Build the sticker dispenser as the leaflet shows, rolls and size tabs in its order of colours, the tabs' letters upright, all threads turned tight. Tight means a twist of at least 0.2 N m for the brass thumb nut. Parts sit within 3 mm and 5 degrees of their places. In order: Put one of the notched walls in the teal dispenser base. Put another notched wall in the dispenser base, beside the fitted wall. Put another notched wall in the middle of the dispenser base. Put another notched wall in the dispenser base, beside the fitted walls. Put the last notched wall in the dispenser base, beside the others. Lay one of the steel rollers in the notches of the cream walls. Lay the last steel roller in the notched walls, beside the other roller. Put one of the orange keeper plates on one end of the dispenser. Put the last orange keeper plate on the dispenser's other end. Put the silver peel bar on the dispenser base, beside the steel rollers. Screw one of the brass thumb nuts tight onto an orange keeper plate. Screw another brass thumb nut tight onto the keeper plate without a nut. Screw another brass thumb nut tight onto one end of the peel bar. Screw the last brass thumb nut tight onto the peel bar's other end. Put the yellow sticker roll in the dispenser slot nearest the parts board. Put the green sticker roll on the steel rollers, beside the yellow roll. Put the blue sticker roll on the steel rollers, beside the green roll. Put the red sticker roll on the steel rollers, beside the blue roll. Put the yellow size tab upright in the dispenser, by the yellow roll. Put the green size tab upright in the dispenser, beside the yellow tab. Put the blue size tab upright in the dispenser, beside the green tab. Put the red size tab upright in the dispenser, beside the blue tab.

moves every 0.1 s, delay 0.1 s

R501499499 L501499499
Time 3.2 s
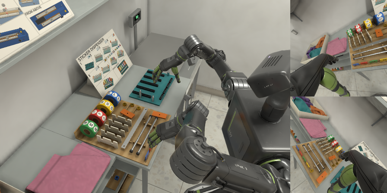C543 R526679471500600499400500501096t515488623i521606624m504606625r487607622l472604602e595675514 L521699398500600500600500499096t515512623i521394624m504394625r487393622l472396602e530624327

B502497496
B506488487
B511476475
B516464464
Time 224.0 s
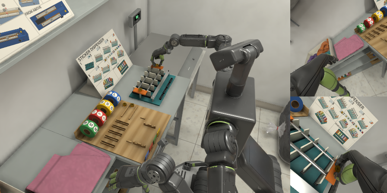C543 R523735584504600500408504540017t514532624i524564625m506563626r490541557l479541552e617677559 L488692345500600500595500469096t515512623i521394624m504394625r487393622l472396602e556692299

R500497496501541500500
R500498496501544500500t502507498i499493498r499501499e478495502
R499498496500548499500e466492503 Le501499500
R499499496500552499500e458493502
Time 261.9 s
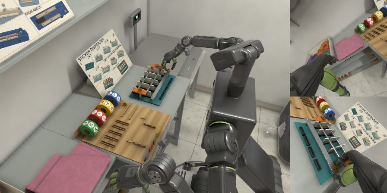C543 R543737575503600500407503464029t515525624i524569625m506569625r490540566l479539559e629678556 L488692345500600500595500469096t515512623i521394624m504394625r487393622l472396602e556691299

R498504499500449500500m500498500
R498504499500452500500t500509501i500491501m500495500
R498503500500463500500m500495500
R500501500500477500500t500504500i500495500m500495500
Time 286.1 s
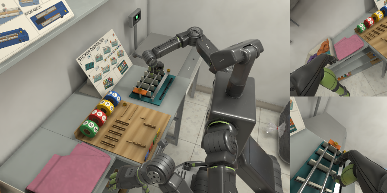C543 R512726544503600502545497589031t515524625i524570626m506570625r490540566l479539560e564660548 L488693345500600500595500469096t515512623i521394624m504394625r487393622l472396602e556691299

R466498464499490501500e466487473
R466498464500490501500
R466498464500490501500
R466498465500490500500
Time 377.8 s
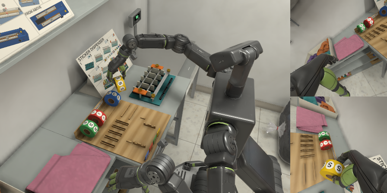C543 R467703506512599503411512457040t515520624i523575626m507575625r490542556l478542551e553666541 L488693345500600500595500469096t515512623i521394624m504394625r487393622l472396602e556691299

R529503523498483502500e525512520
R529504523498483502500e525511518
R529504523498483502500e522510515
R529504523498483502500e521510513
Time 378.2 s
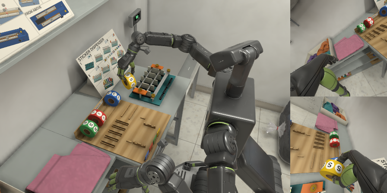C543 R481706517508600502427507432040t515520624i523575626m507575625r490542556l478542551e564672550 L488693345500600500595500469096t515512623i521394624m504394625r487393622l472396602e556691299

R529504522498483502500e519509511
R528503522498483501500e519507509
R528505522498483501500e519507508
R525511521498485502500
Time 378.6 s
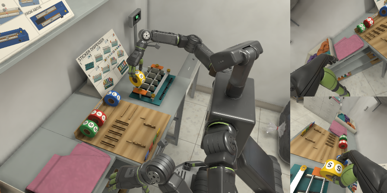C543 R492708525505600500444503417040t515520624i523575626m507575625r490542556l478542551e573675554 L488693345500600500595500469096t515512623i521394624m504394625r487393622l472396602e556691299

R521517518499487501500
R513519510500492500500
R504519503500498500500
R500511500
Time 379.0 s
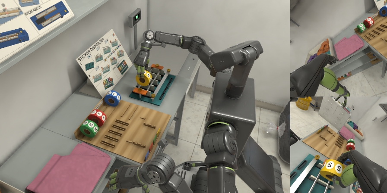C543 R499716531503600499458501409040t515520624i523575626m507575625r490542556l478542551e578680556 L488693345500600500595500469096t515512623i521394624m504394625r487393622l472396602e556692299

hold
R501499499
R501499500
hold
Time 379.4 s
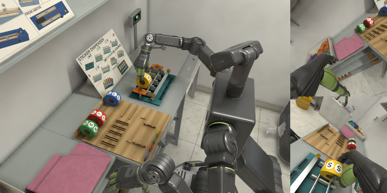C543 R499718530504600499458501409040t515520624i523575626m507575625r490542556l478542551e578680556 L488693345500600500595500469096t515512623i521394624m504394625r487393622l472396602e556691299

hold
hold
R500498499
hold
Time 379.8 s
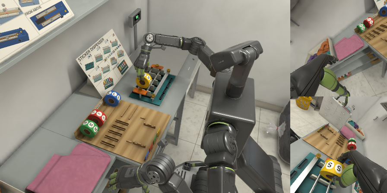C543 R499718531504600499458501409040t515520624i523575626m507575625r490542556l478542551e577680556 L488693345500600500595500469096t515512623i521394624m504394625r487393622l472396602e556692299

hold
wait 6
R501501502500499500500t500518496i500491498m499490498r500501499
R500502503
R500503502
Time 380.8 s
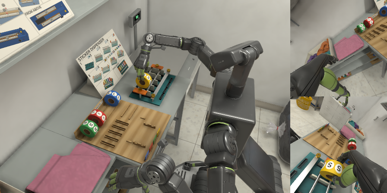C543 R499718531504600499459501409040t514520624i524574625m506575625r490543556l478542551e577680556 L488693345500600500595500469096t515512623i521394624m504394625r487393622l472396602e556692299

R500504501
R501505500
R501506500
R501508500
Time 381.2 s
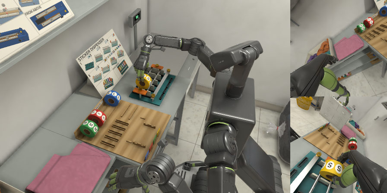C543 R499721531504600499459501409040t514520624i524574625m506575625r490543556l478542551e577681556 L488693345500600500595500469096t515512623i521394624m504394625r487393622l472396602e556692299

R501508500
R501505500
R500502500
hold
